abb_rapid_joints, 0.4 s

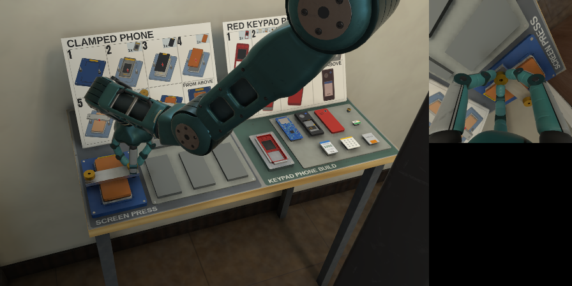R joints -11 27 58 -34 -94 -74, 512 33 45, 1 7 -100, 8 99 7, 22, tips 0 -18 151, 17 10 153, -18 10 152. Torso joints 827. Base. Camera -151 439 818, 51 -54 -67, -68 -73 7
MoveAbsJ [-11.1,26.8,57.9,-34.3,-94.5,-73.7], vmax, fine, tool0;
g_MoveTo 22.0;
Set_thumb [0.0,-18.1,151.2];
Set_index [16.8,9.7,152.6];
Set_middle [-17.6,10.1,152.1];
Set_torso [827.0];
Set_base [0.0,0.0,0.0];

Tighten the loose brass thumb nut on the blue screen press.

MoveAbsJ [-7.0,36.4,40.9,-13.2,-110.7,-22.0], vmax, fine, tool0;
g_MoveTo 7.5;
Set_thumb [0.0,-10.4,147.7];
Set_index [1.8,1.7,145.5];
Set_middle [-2.9,2.3,144.3];
